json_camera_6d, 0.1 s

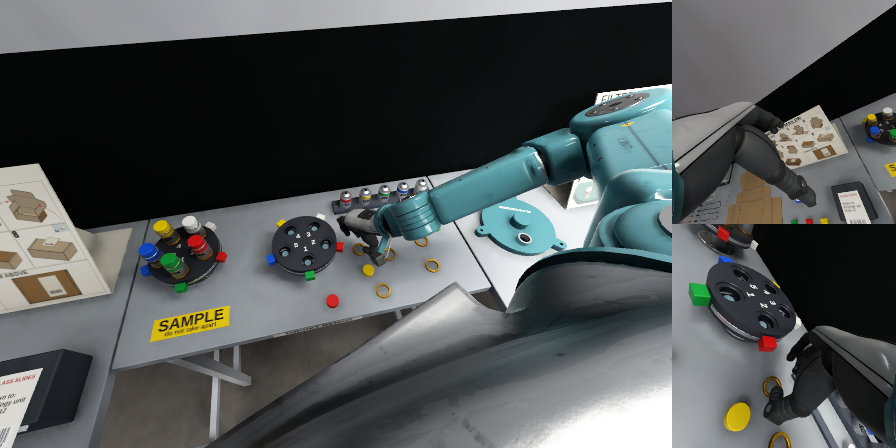R 49 48 641, -2 60 80, -67 -60 43, 30, tips 15 16 107, 16 78 108, 6 44 73. L -509 -37 101, 0 59 81, 52 69 -51, 96, tips 15 12 123, 21 -106 124, 4 -106 125. Base. Head -31 54. Camera 588, 0 -59 -81
{"right": {"position": [0.049, 0.048, 0.641], "rotation": [-0.743, 0.523, -0.418, -0.669, -0.603, 0.435], "gripper": 0.030, "thumb": [0.015, 0.016, 0.107], "index": [0.016, 0.078, 0.108], "middle": [0.006, 0.044, 0.073]}, "left": {"position": [-0.509, -0.037, 0.101], "rotation": [0.855, -0.420, 0.305, 0.519, 0.689, -0.507], "gripper": 0.096, "thumb": [0.015, 0.012, 0.123], "index": [0.021, -0.106, 0.124], "middle": [0.004, -0.106, 0.125]}, "base": [0.000, 0.000, 0.000], "head": [-0.546, 0.939]}

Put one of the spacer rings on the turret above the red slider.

{"right": {"position": [0.057, 0.052, 0.653], "rotation": [-0.643, 0.616, -0.455, -0.766, -0.522, 0.376], "gripper": 0.030, "thumb": [0.015, 0.017, 0.108], "index": [0.016, 0.078, 0.107], "middle": [0.006, 0.044, 0.074]}, "left": {"position": [-0.510, -0.037, 0.101], "rotation": [0.855, -0.419, 0.305, 0.519, 0.689, -0.507], "gripper": 0.096, "thumb": [0.015, 0.012, 0.123], "index": [0.021, -0.106, 0.124], "middle": [0.004, -0.106, 0.125]}, "base": [0.000, 0.000, 0.000], "head": [-0.543, 0.938]}
